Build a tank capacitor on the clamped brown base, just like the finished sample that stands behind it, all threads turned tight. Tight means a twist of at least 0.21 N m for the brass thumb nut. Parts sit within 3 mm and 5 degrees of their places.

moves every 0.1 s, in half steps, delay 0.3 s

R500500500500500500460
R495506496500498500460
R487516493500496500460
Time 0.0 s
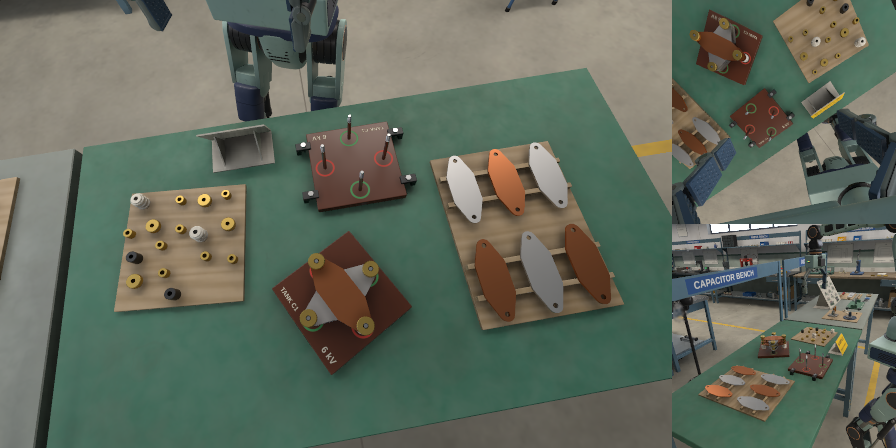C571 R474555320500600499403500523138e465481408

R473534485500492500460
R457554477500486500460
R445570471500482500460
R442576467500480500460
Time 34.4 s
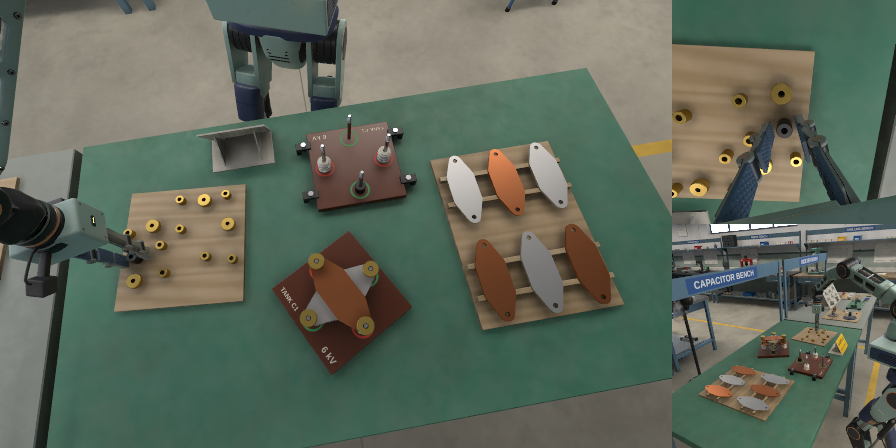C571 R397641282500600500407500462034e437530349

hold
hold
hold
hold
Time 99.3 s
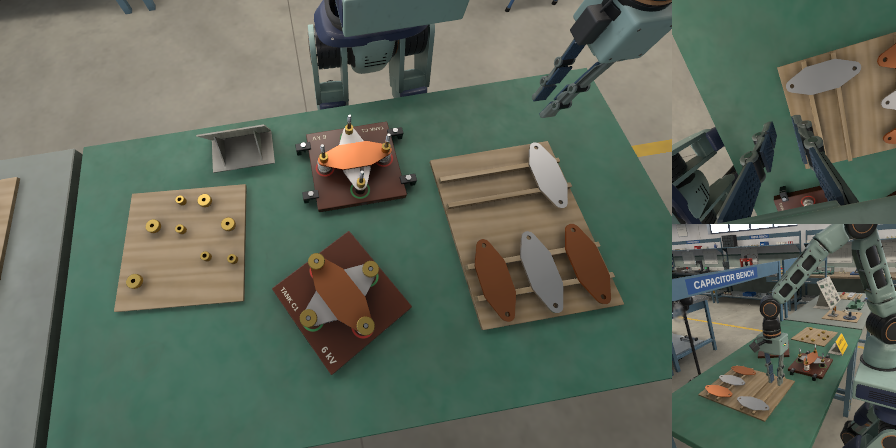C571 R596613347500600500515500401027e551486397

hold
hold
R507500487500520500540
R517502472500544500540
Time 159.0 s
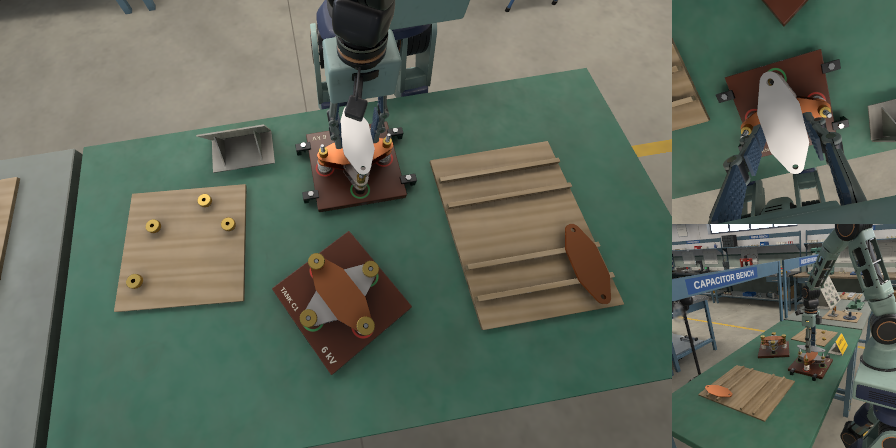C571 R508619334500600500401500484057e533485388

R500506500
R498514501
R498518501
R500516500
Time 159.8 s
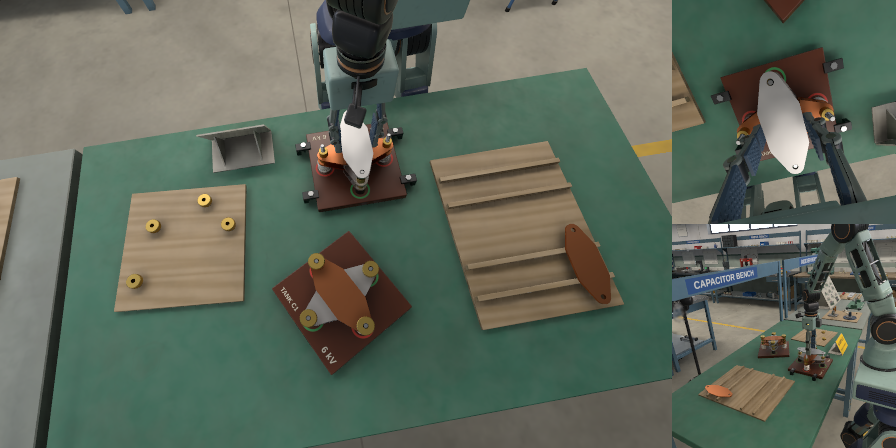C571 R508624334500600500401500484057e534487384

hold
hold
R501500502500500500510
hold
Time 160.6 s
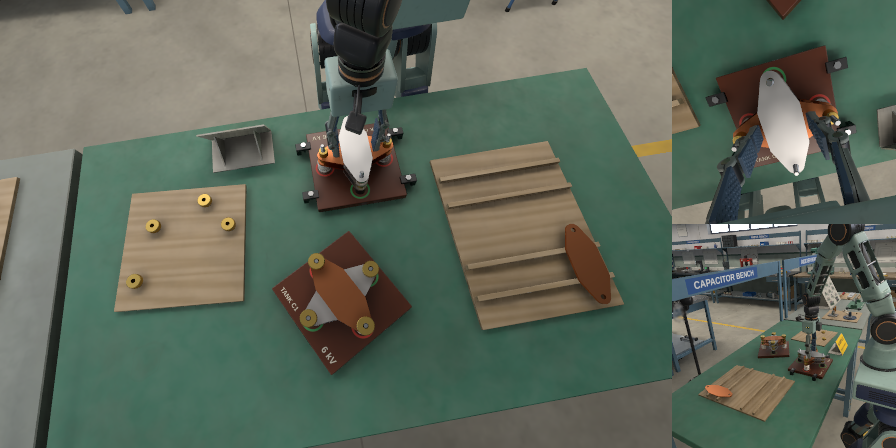C571 R508627334500600499401500484067e534488382

R500486500
R502468499
R512446493
R529436485500500500503
R560454469
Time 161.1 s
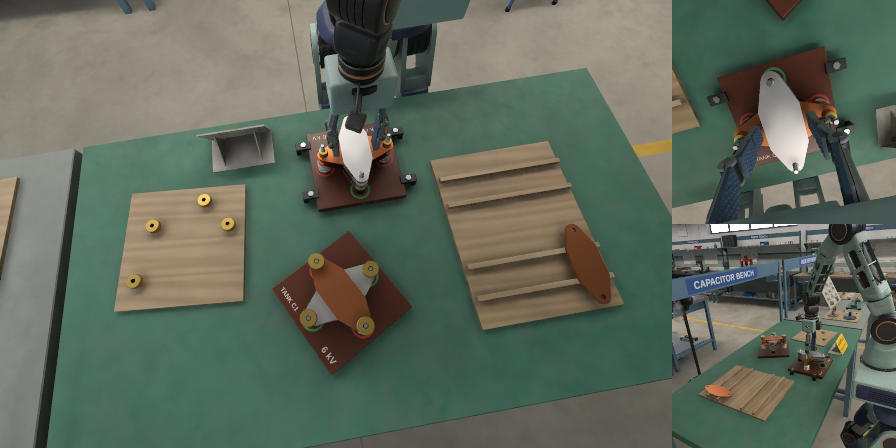C571 R508624334500600499401500484067e534487385

R584482456
R598496447
R598500447e549518475
R598500447
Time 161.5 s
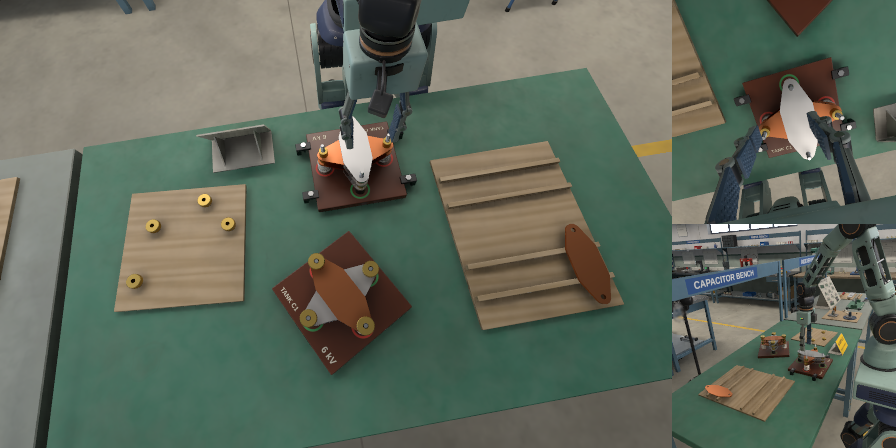C571 R517614329500600499401500484070e535484392

R598502450
R598502450
R595500450
R595500450
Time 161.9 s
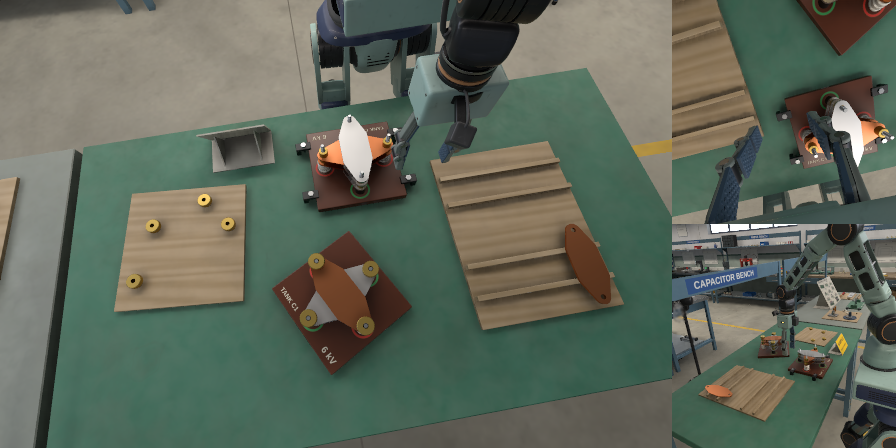C571 R539614318499600499401499484070e545488387

R597500449
R598500447
R598500447
R597502449499502498500
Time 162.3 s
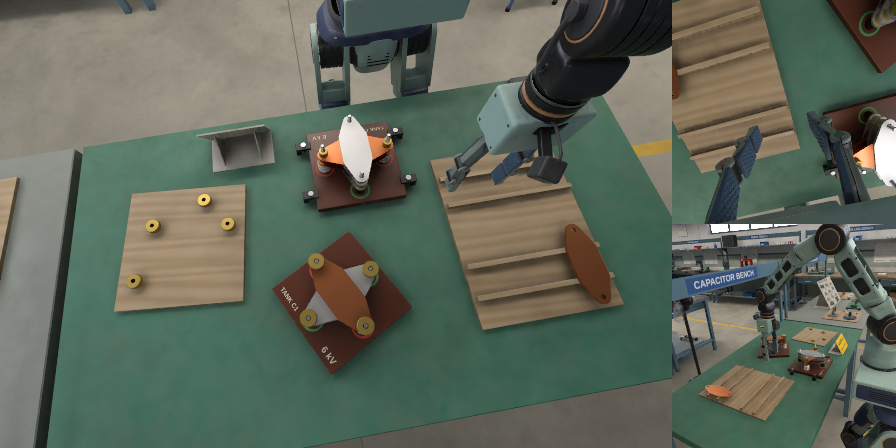C571 R563614306499600500401499484070e558496379

R598502450e548552471
R595502450
R597502449
R597508449
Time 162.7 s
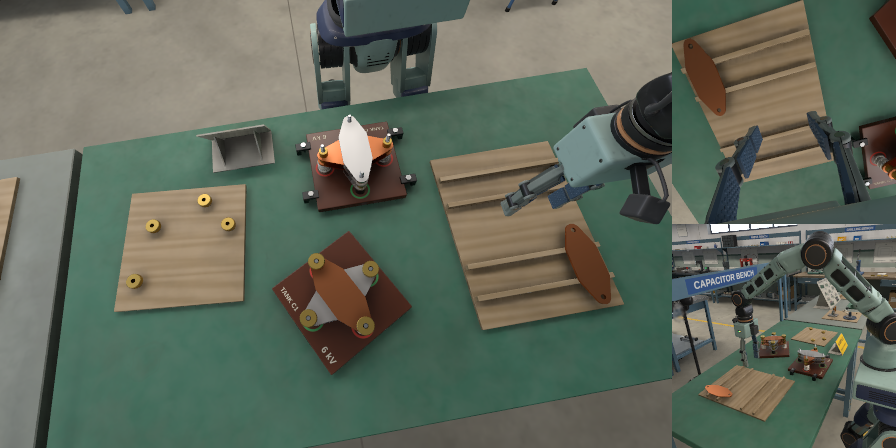C571 R582614296500600500401500485070e565503374

R594520451
R584544456
R568566463
R543576474
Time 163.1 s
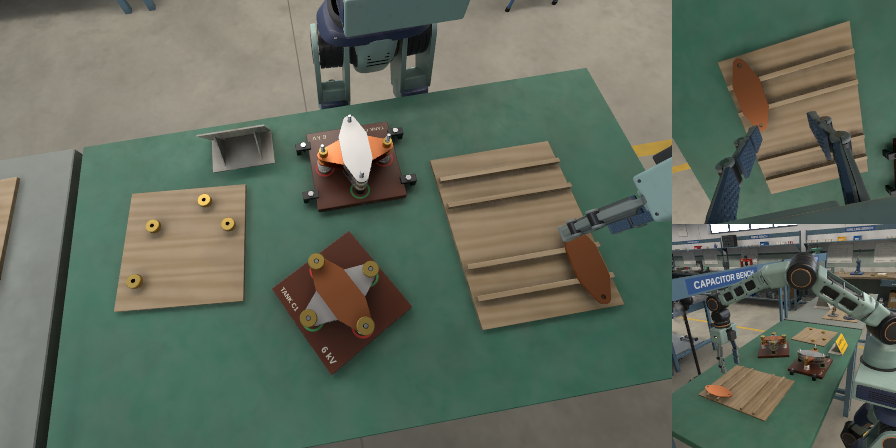C571 R606616284499600500401499485070e576523363

R522574486
R505554494
R500532497
R499514498
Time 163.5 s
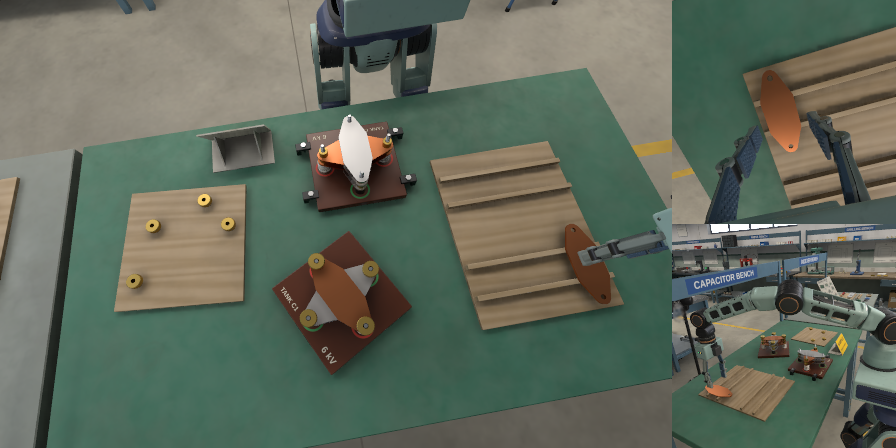C571 R617629279499600500401499485070e580538357

R500504500
hold
hold
R500510500
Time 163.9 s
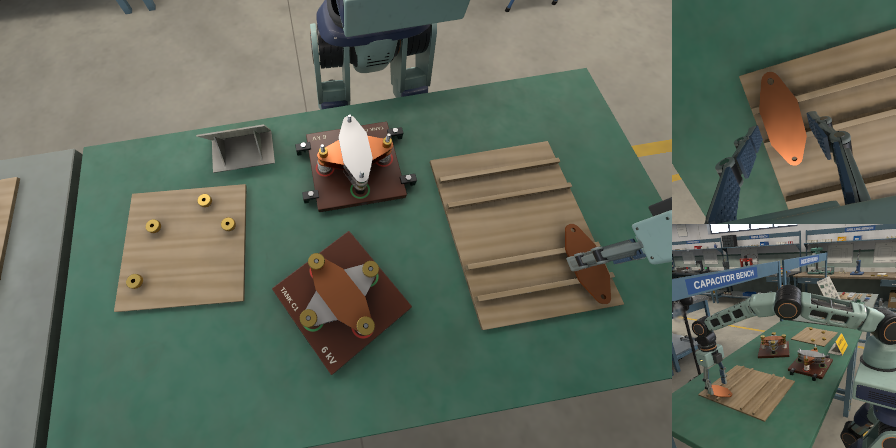C571 R617635278500600500401500485070e580542355

R500520500500498500500
R500524500
R500518500
R500512500
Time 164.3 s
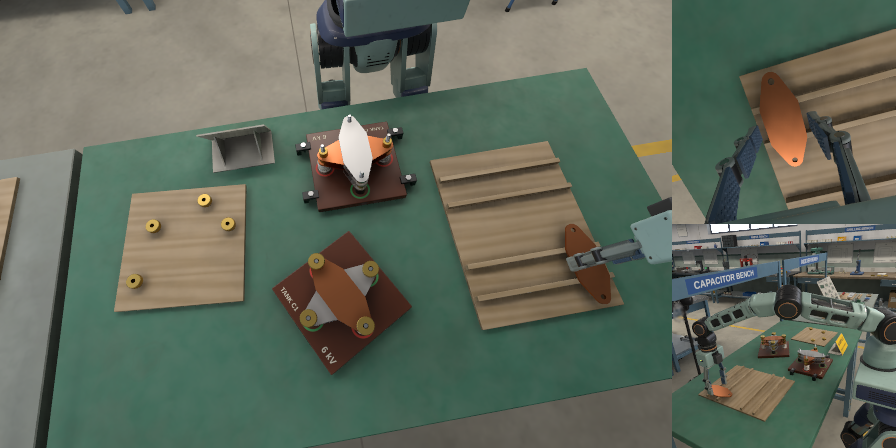C571 R617637279500600499401500484070e581543355

hold
hold
hold
R500498500500500500460
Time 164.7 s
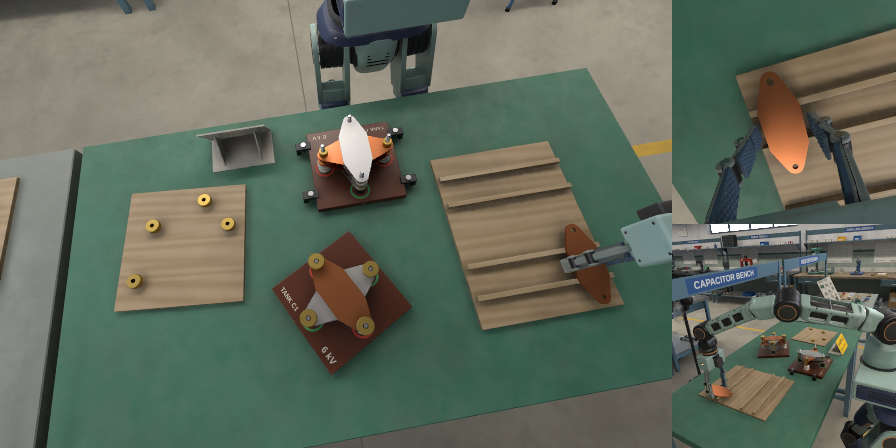C571 R617640278500600499401500484070e581545355

R500500500500500500460
R500500500500500500460
R500500500500500500460
R500500500500500500490
R500500500500500500490
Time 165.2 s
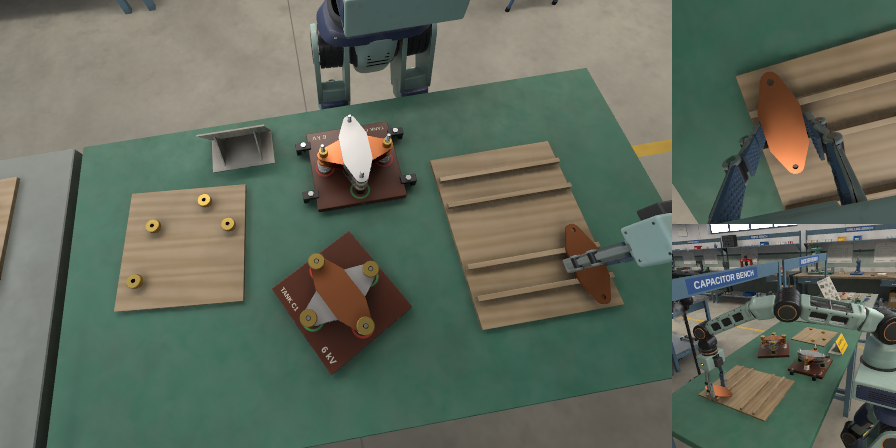C571 R617640278500600499401500484058e581545355

R500494500500500500490
R500480500
R498454501500504500500
R495426504500510500500
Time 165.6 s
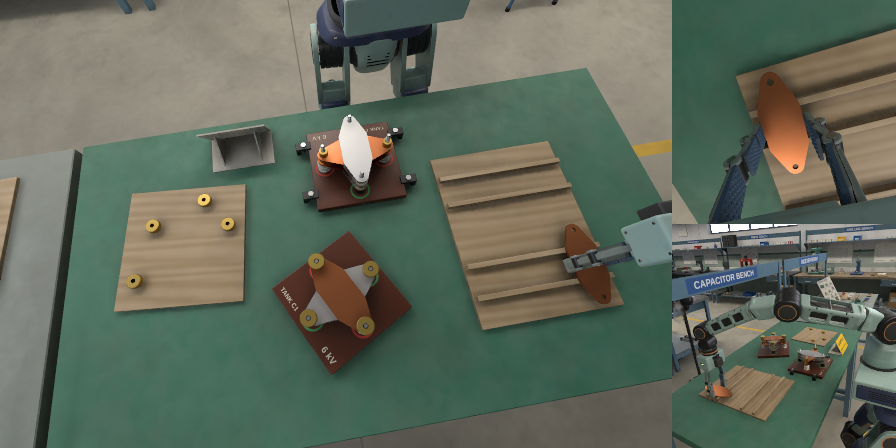C571 R617640278500600499401500484057e581544355

R480410510500518500500
R457410520500528500500e492420536
R436426534501536502500
R422450542501538502500
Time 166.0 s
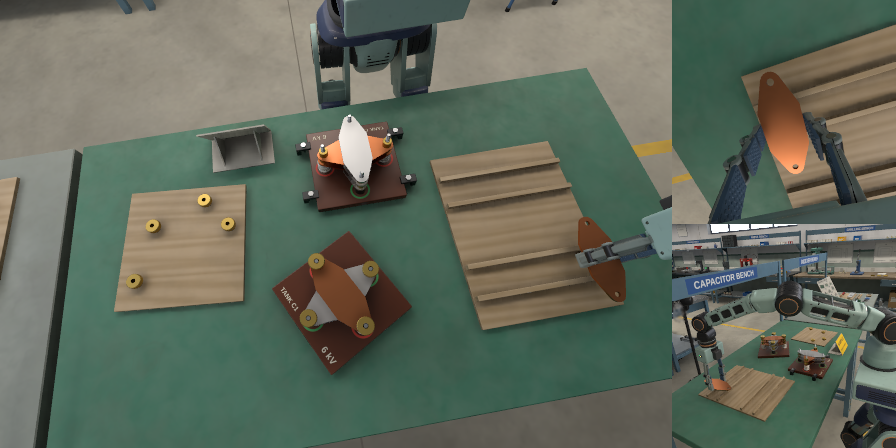C571 R616629279501600499401500489057e580539356

R412474547501536502500
R405488550501536502500
R405496550501536502500
R406498549501536502500
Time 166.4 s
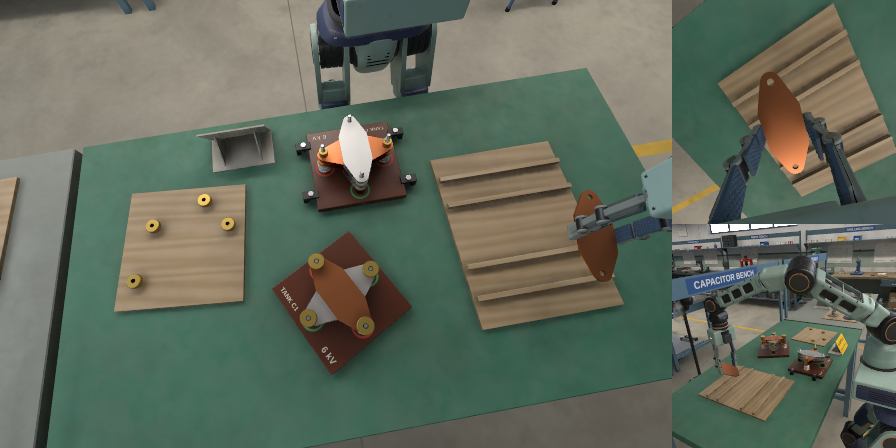C571 R602615286500600499401501516057e577520366

R406498549503536500500
R405498550503538500500
R405498547501538502500
R408498548501536502500e476468528
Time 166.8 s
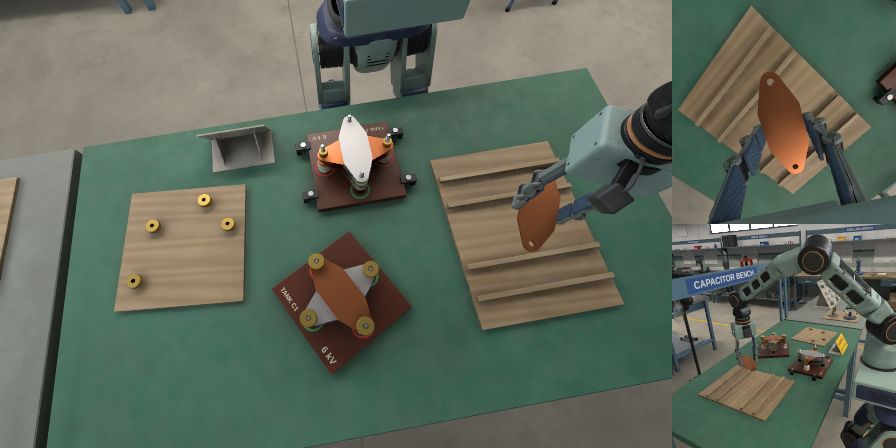C571 R578615299501600499411501546057e569504376

R406498552501536502500e475470527
R406496552501536502500e471472525
R406496549501536502500
R406498549501536502500
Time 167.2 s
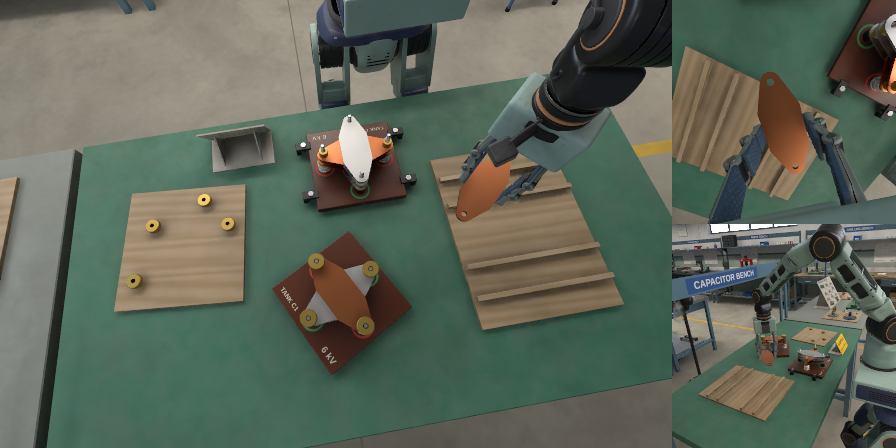C571 R557615309501600499428501569057e562496382

R408500548501536502500
R406498549500538500500
R406498549500536500500
R408498548501536502500
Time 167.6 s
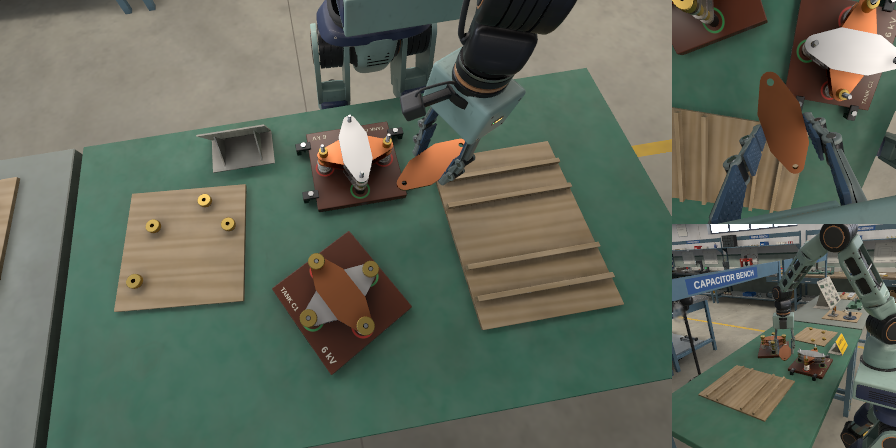C571 R536615320500600499449501586057e554490387

R416500544501534502500
R428502537501528502500
R446506528501520502500
R469512516
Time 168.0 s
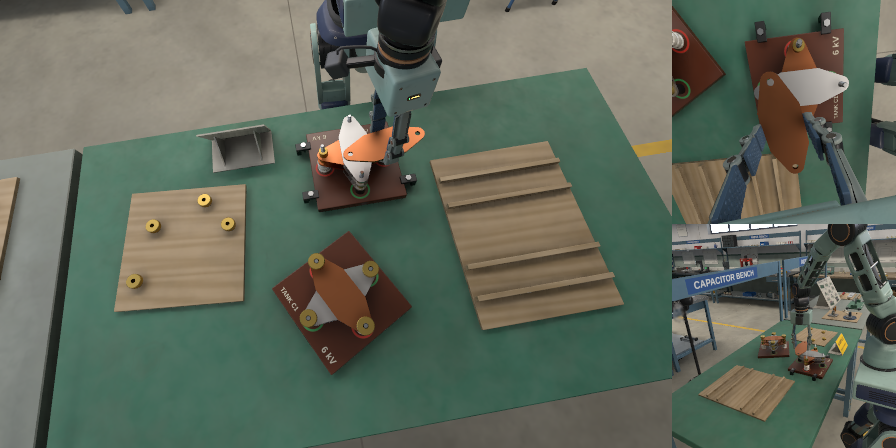C571 R516615330500600499475501597057e546487390

R488512507
hold
R499500498500500500500
R500498500
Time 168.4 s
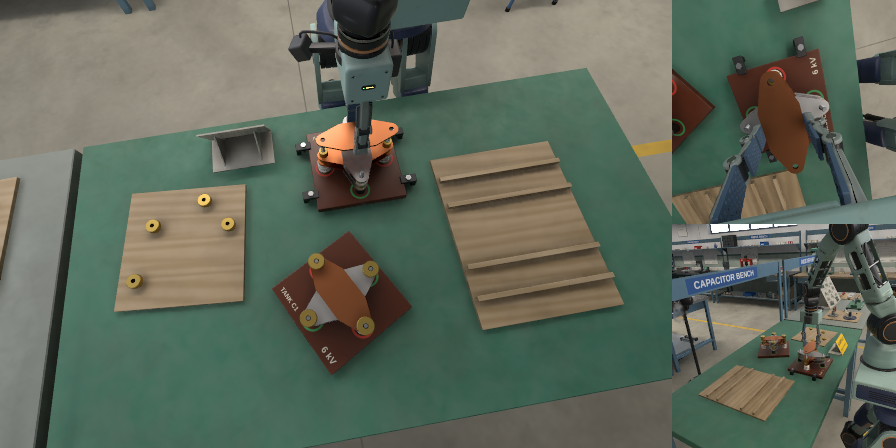C571 R508617334500600499484501599057e544487388

R500498500
R500502500
R500510500
R500514500
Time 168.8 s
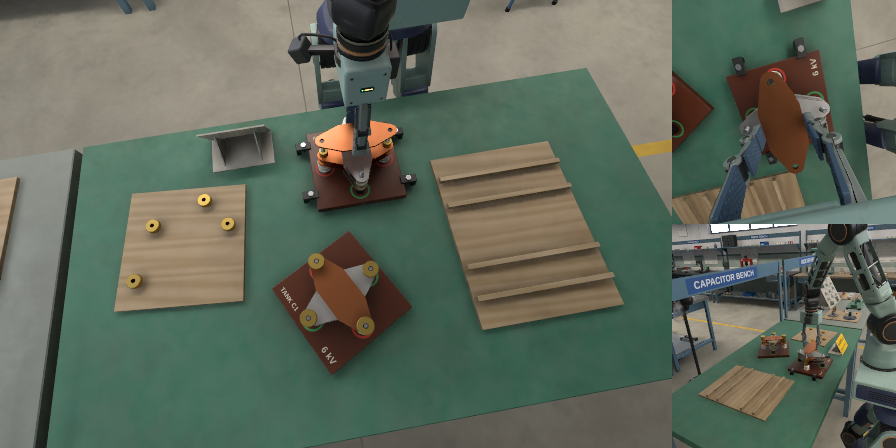C571 R508617334500600499484500599057e544487388

R500514500e509510486
R500516500e508510484
R500520500
R500520500
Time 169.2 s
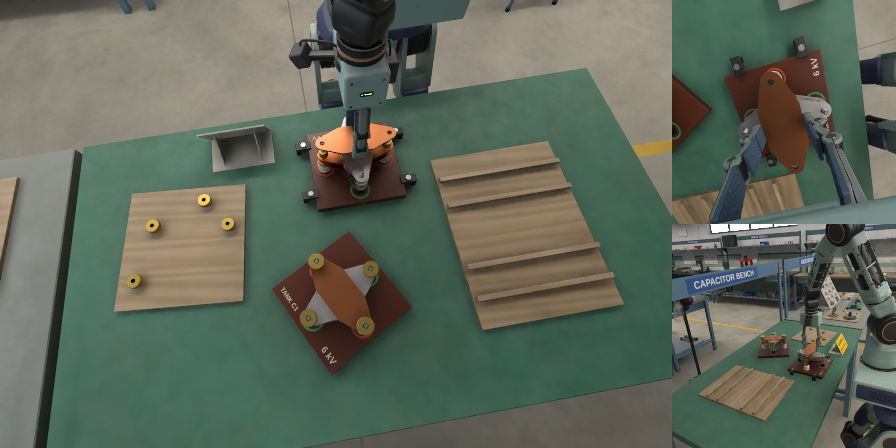C571 R508620334500600500484500599057e545489385

R500514500
R500508500
hold
hold
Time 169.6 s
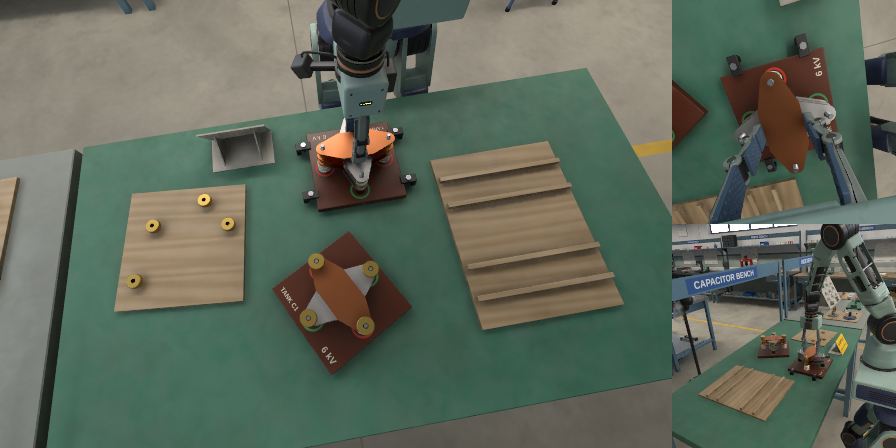C571 R508624334500600500484500599057e546490382

hold
R500500500500500500510
hold
hold
hold
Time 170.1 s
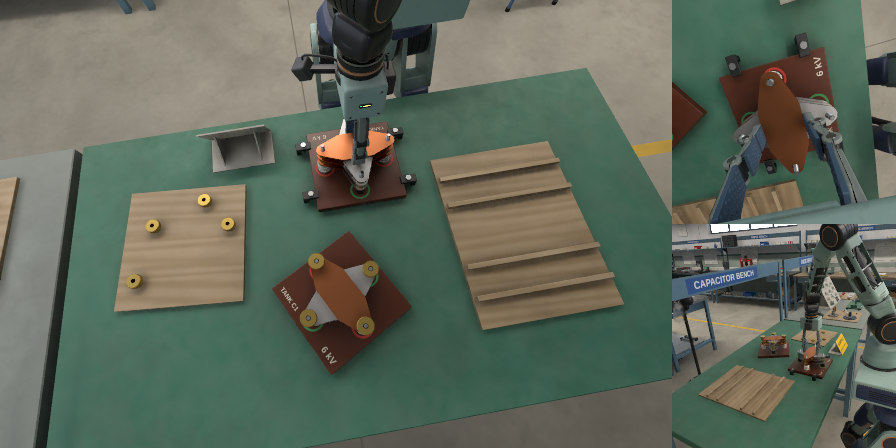C571 R508625334500600499484501599059e546491381

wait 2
R501488502
R501474502
R500460500
R500452497
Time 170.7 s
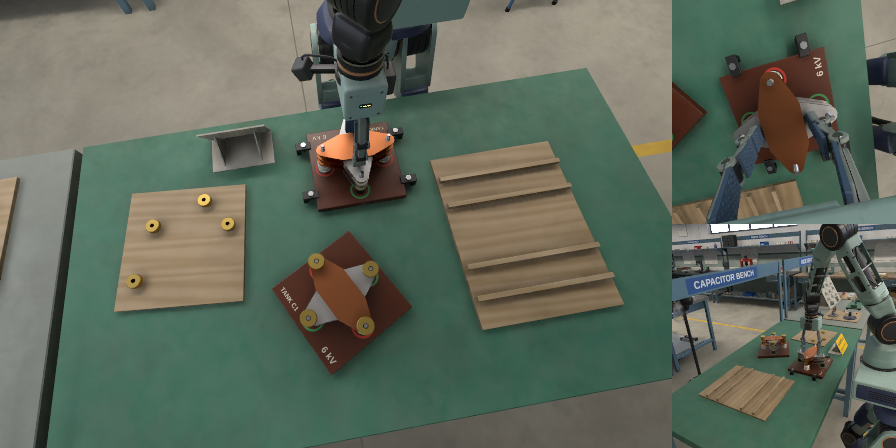C571 R508625334500600499484501599068e546491381

R499460498
R500472500
R500488500
hold
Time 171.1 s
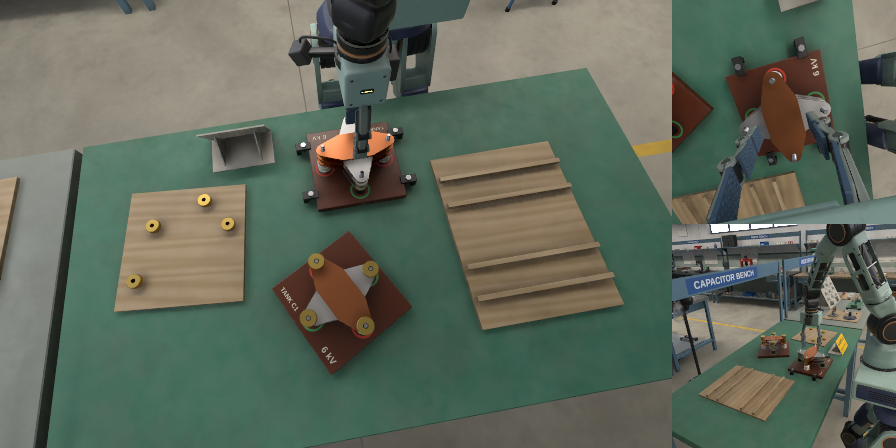C571 R508615334500600499484501599068e544486389

hold
hold
hold
B499497500
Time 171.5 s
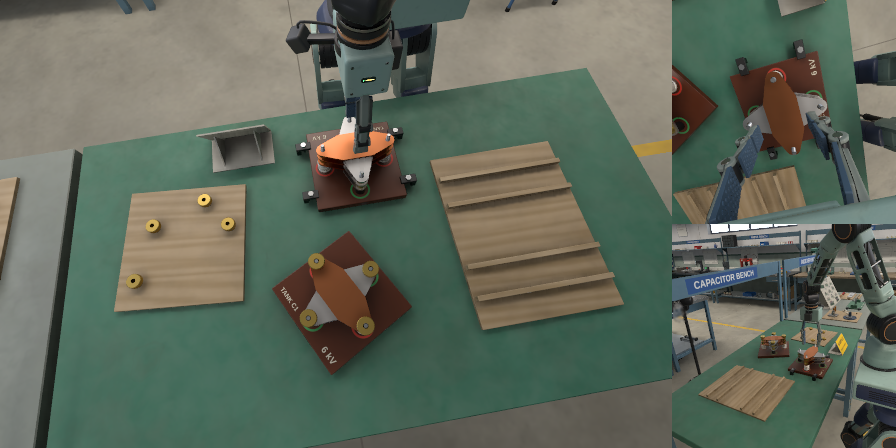C571 R508613334500600499484501599068e544486391

B498493500
B497488500
B496484500
B494480500
B493476500
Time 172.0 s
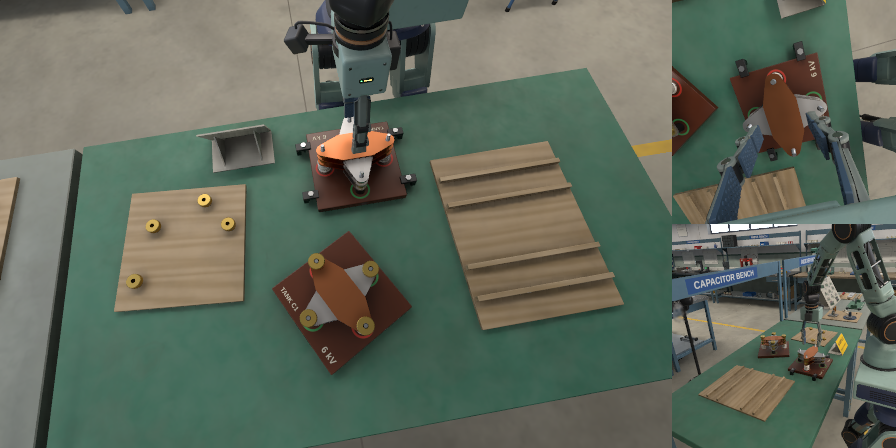C571 R506613334500600499484500599068e541486391

B492472500
B491469499
B490467499
B490465500
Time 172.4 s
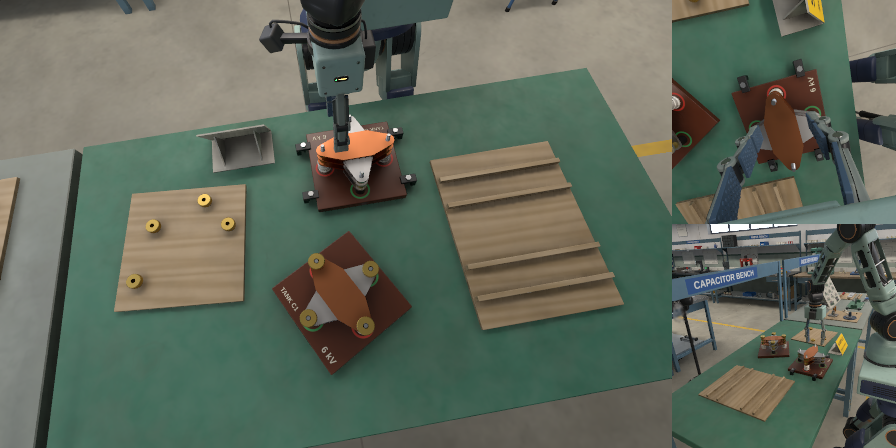C571 R498613335500600499484501599068e534486392

B490464500
B490463500
B490464500
B490464500
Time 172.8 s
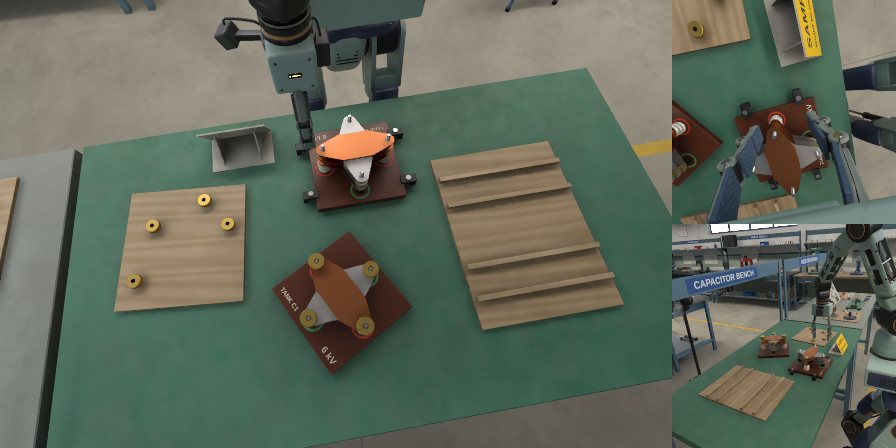C571 R481613337500600499484501599068e515486394

B490465499
B491468499
B491470500
B492473500
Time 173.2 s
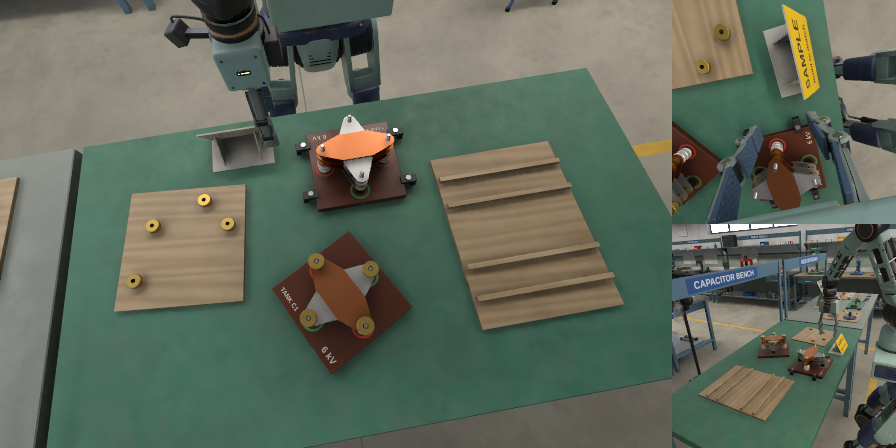C571 R464613339500600499484501599068e498486395

B493476500
B495479500
B496484500
B497489500
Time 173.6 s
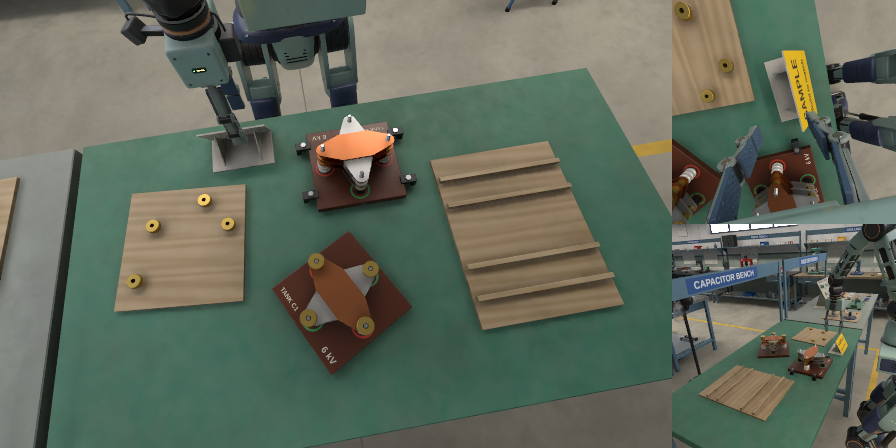C571 R450613340500600499484501599068e486486397

B498494500
hold
hold
R500500487500480500472
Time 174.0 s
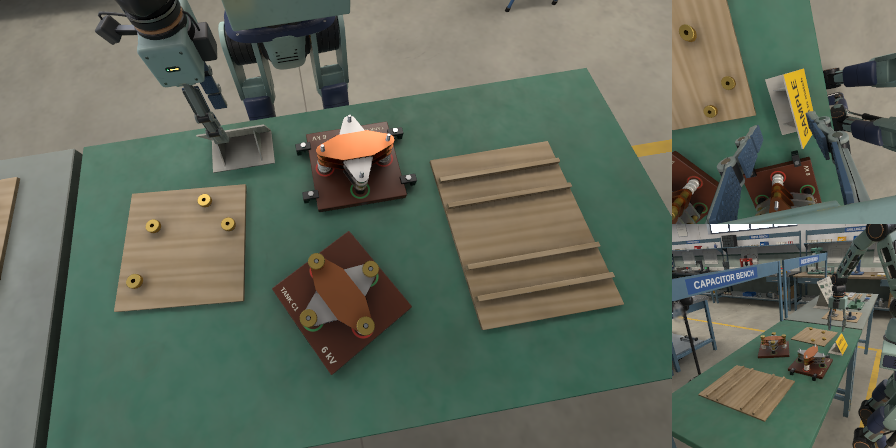C571 R444613341500600499484501599068e481486397

R500500470500456500500
R498502451500432500500
R498502441500414500500
R498502438500408500500
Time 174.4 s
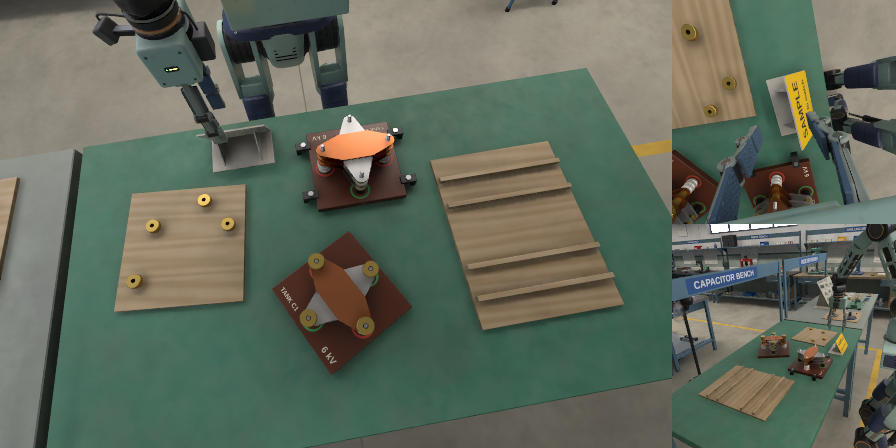C571 R444613340500600499478501598067e480486396

R497502437500406500500
R497502437500406500500
R499504436499404498500e484522459
R499510436499404498500
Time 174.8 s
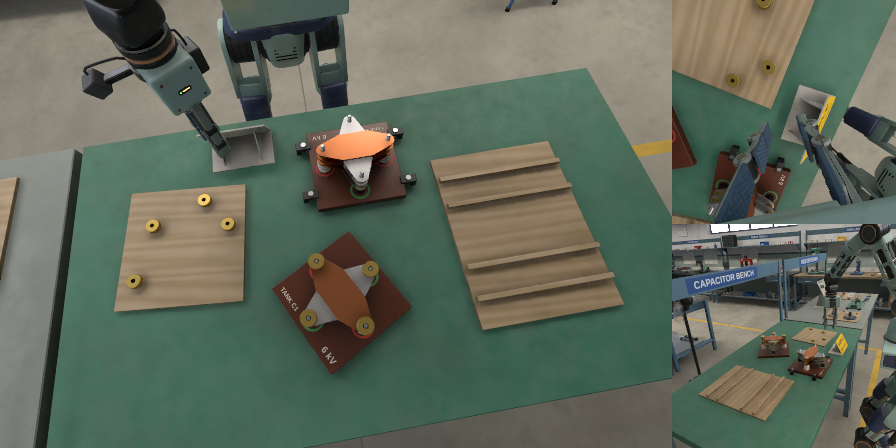C571 R443613328500600500426500568040e477489389

R500516437500406500500
R498524441500406500500
R498534448499406498500
R498544458497406500500
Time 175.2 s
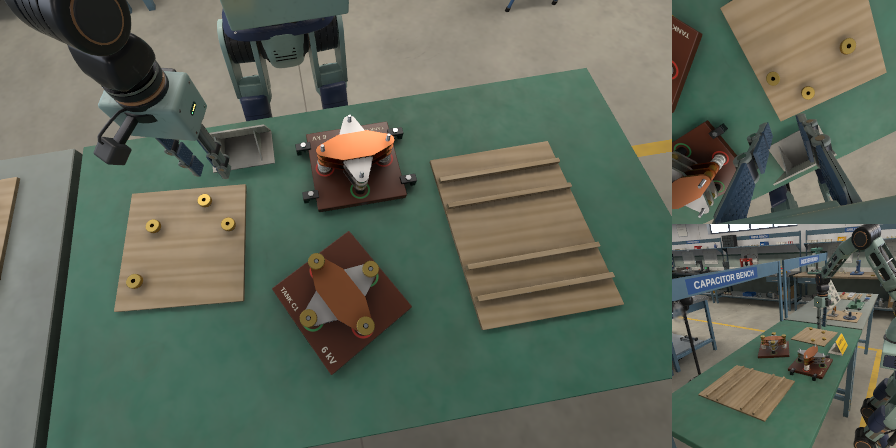C571 R443615314500600500400500502040e473494379

R499552466497406500500
R500556477497420500500
R500556490499438498500
R500544497499466498500
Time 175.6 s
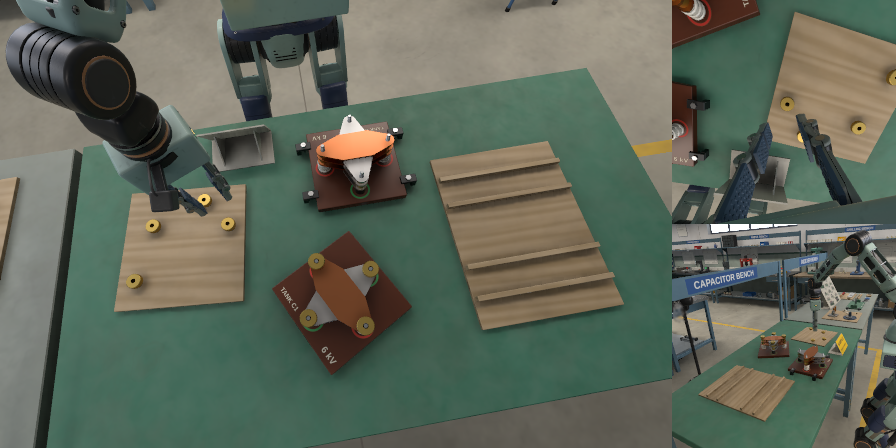C571 R443623302500600500430500429040e465503367

R500528500
R498512501
R500504500498500501500
hold
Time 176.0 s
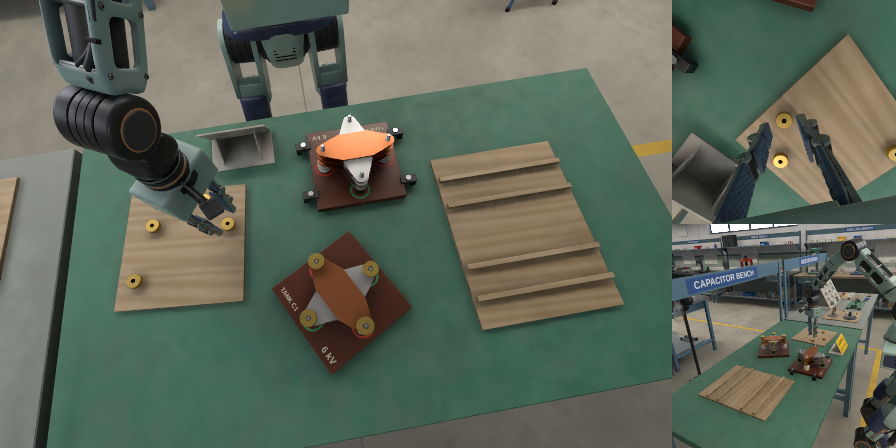C571 R443633299501600500461500408040e461507363

hold
R498512501e505506494
R498526501e503514488
R500530500e500516487
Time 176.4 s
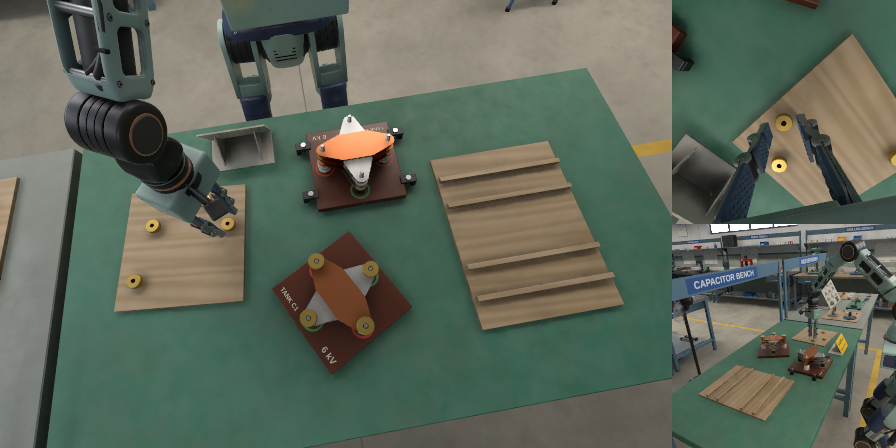C571 R443635299500600499462500408040e461507363

R500524500e497512490
R501514502e498506494
Re500502497
hold
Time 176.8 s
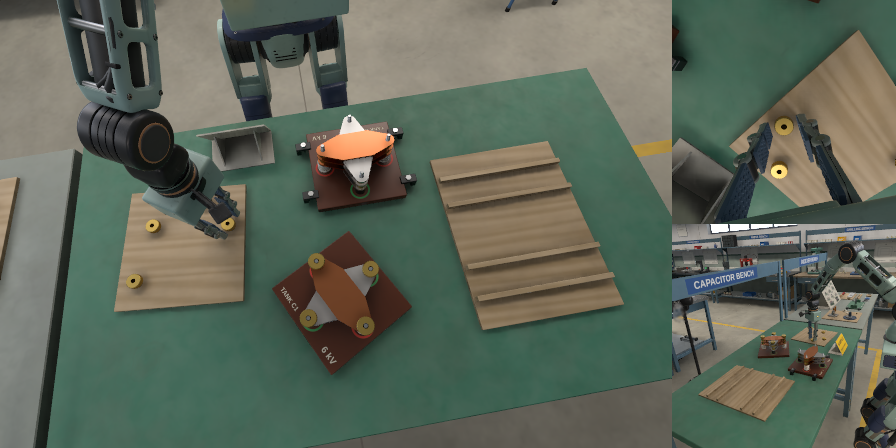C571 R443640299500600500461500408040e461510360

hold
R499500498500500500461
hold
hold
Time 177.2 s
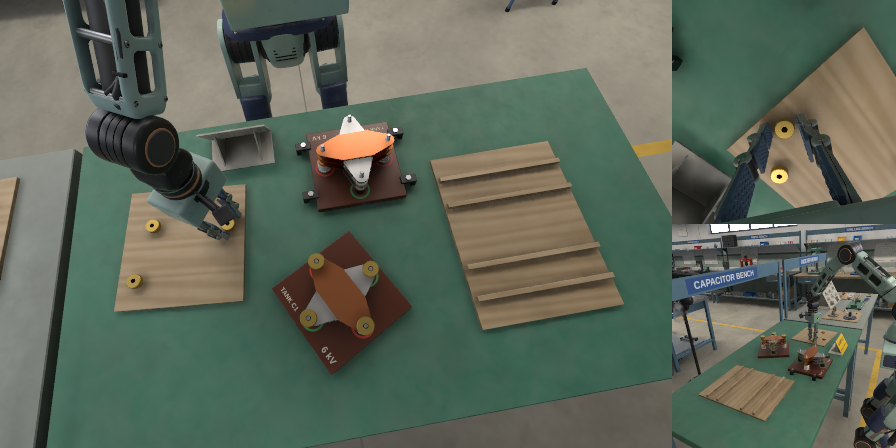C571 R443641299500600500461500408040e461510360

hold
hold
hold
R500498500
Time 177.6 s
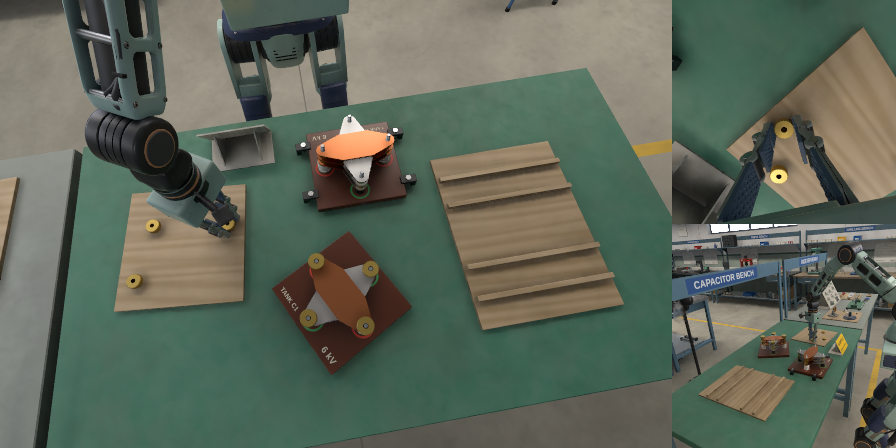C571 R443641299500600500461500408027e461511360

R500484500
R500466500
R501440502500492500500
R507418502502478499500
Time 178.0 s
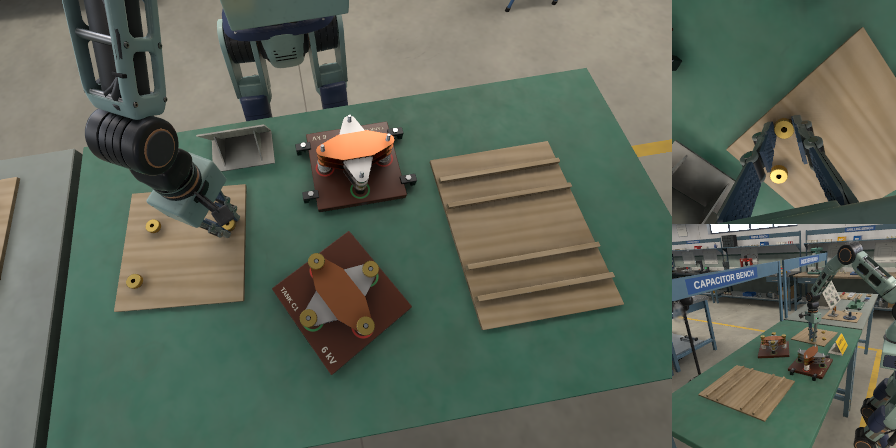C571 R443641299500600500461500408027e461510360

R526410508502448499500
R544416512502418499500
R567436519500406500500
R584458524500404500500e516470538
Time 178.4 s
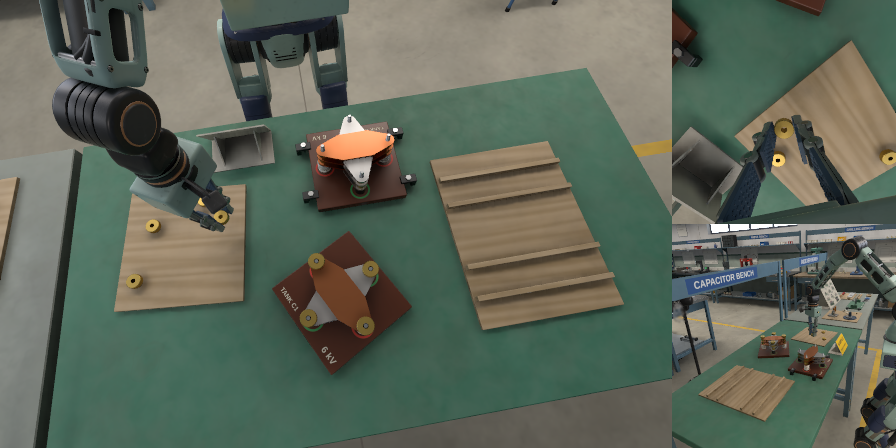C571 R444626300500600499473499404027e461501369

R594478524501402502500
R599490525503402500500
R596498527502404499500
R598500526500404497500
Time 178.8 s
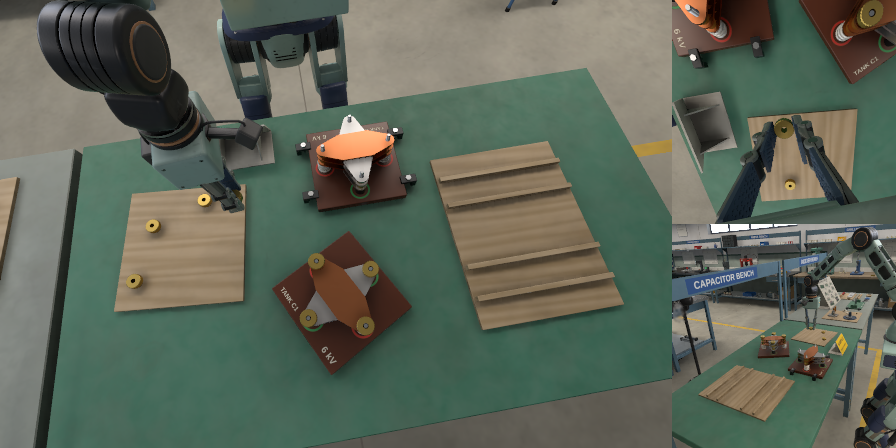C571 R460614304500600499543499410027e464494378

R598500526500404497500
R599500527500404500500
R599500527500404500500
R596502527502406499500e504506492
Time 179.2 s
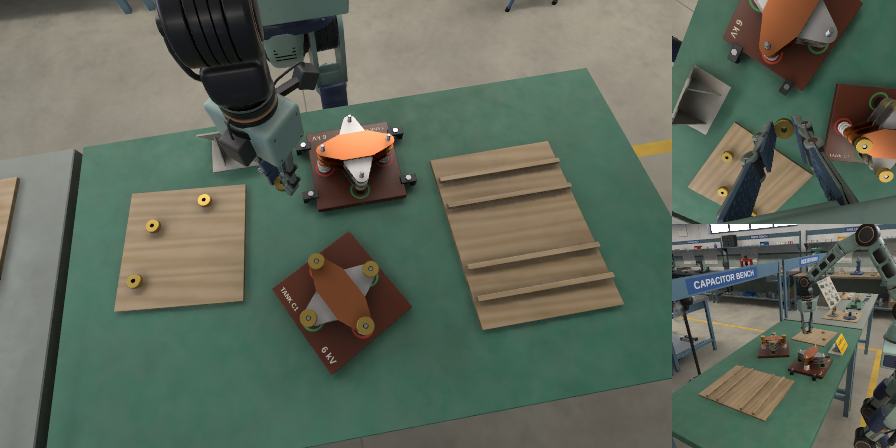C571 R481613310500600500593500463027e466493380

R587508524500412497500e483514478
R570512519500428497500e462524464
R544516512500458497500e463526465
R521518504500484497500e479520476
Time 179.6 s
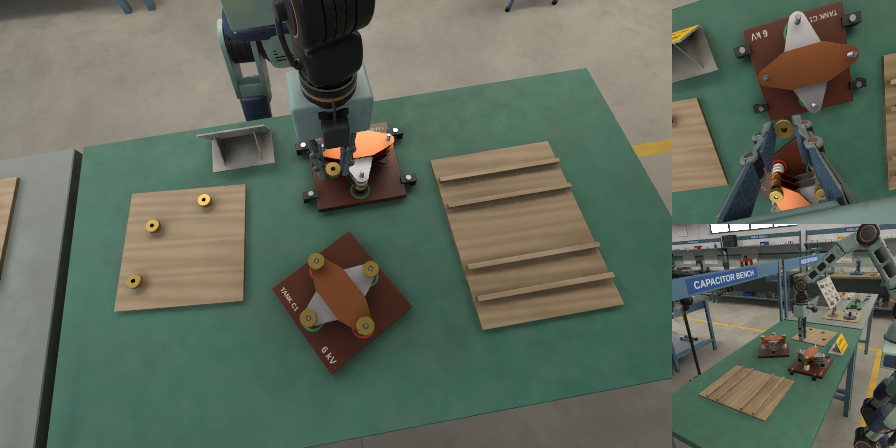C571 R503614316499600500594501534027e467494378

R507512502
hold
hold
hold
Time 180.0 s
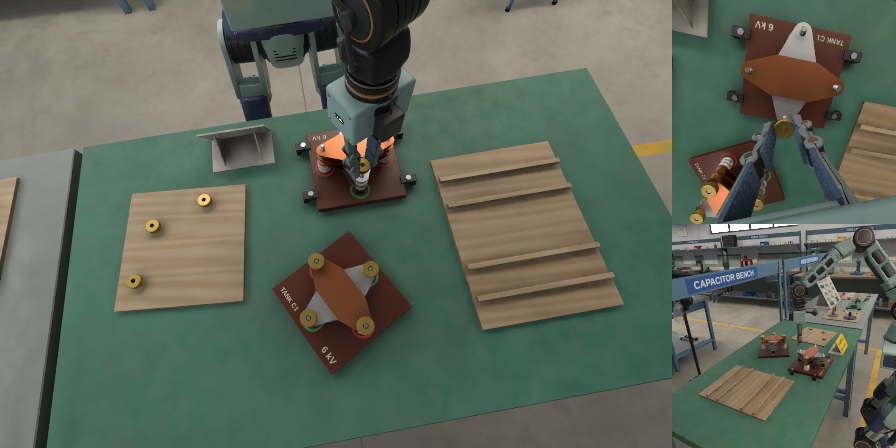C571 R511617318500600500581500558027e462498373

hold
R500508500
R498516501e494508489
R498518501e489512486
R500518500e490512487
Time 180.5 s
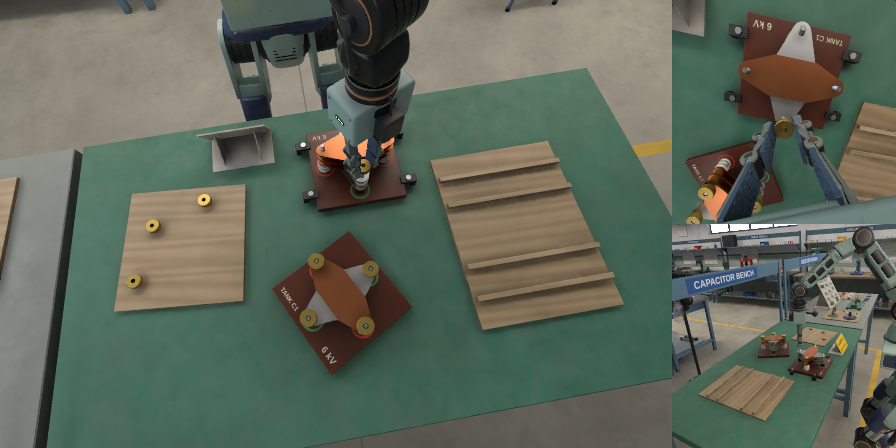C571 R511617318501600499581500558027e462498373

R503516500e493510488
R502512499498500501500e493508490
R500506500
hold
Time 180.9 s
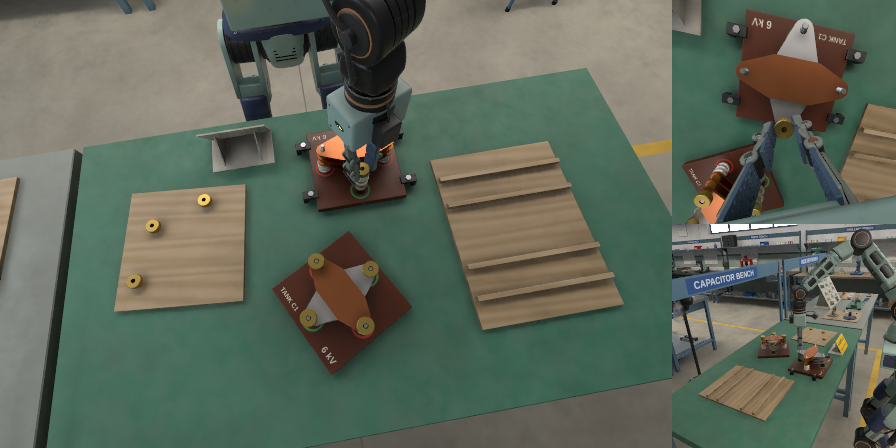C571 R511622318501600500581500558027e460501370

hold
R502502499500550500500
R502502499500598500500
R502502499500616500500
